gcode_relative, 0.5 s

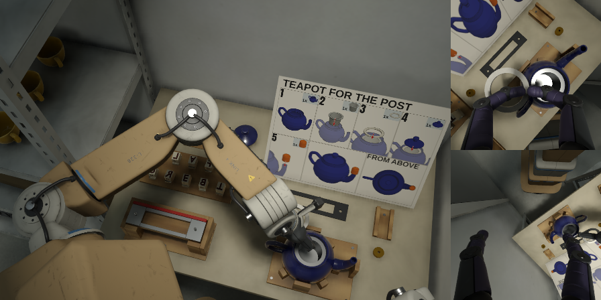R 368 -180 1126, 0 0 -100, 0 100 0, 126, tips 0 -74 146, 0 74 147. L 455 84 938, 39 -3 -92, -10 -100 -1, 2, tips 0 10 130, 0 -8 131. Base. Camera 146 -128 1954, 24 42 -87, 83 -56 -4

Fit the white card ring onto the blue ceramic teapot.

T1 G91 G1 X0.2 Y0.1 Z-0.1
T2 G91 G1 X-10.6 Y-35.4 Z-5.0 A0.1 B0.3 C-12.4 S0.0
T2 M100 (thumb) 0.0 1.0 -0.1
T2 M100 (index) 0.0 -1.0 0.0
